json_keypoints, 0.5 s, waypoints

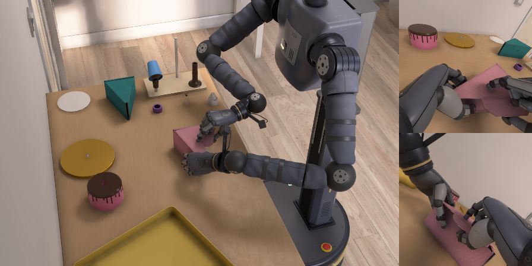R 440 83 928, 61 9 -79, 78 11 62, 14, tips 16 30 123, 16 75 125, 6 43 70, -10 40 62, -22 40 56. L 484 120 899, -11 -75 -65, -99 15 0, 37, tips 15 -17 125, 21 -71 126, 4 -67 125, -13 -62 121, -28 -65 109. Base. Camera 840 1375 2167, -21 -72 -66, -96 28 0
{"right": {"points": [366.1, 72.0, 1022.7, 426.3, 80.8, 917.8, 453.0, 84.7, 939.2], "thumb": [16.1, 29.5, 123.4], "index": [15.5, 74.6, 125.2], "middle": [6.3, 43.5, 70.1], "ring": [-9.5, 40.4, 62.4], "little": [-21.5, 39.6, 56.5]}, "left": {"points": [497.7, 210.8, 977.1, 455.9, 124.7, 899.4, 512.3, 116.2, 899.3], "thumb": [14.6, -17.0, 124.6], "index": [21.2, -70.9, 125.6], "middle": [4.0, -67.3, 125.3], "ring": [-12.6, -62.3, 120.7], "little": [-27.7, -64.7, 109.1]}, "base": [0.0, 0.0, 0.000]}

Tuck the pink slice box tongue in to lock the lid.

{"right": {"points": [364.5, 75.2, 1025.6, 419.4, 83.2, 917.8, 447.2, 87.2, 937.7], "thumb": [16.5, 28.8, 123.2], "index": [15.7, 75.4, 124.7], "middle": [6.4, 43.5, 69.6], "ring": [-9.5, 40.2, 62.0], "little": [-21.7, 39.9, 56.1]}, "left": {"points": [498.0, 210.9, 977.1, 463.4, 123.7, 899.3, 505.3, 117.4, 899.3], "thumb": [15.0, -37.8, 120.6], "index": [20.7, -56.5, 122.1], "middle": [4.2, -61.8, 123.5], "ring": [-12.5, -61.7, 120.5], "little": [-27.5, -65.4, 109.1]}}
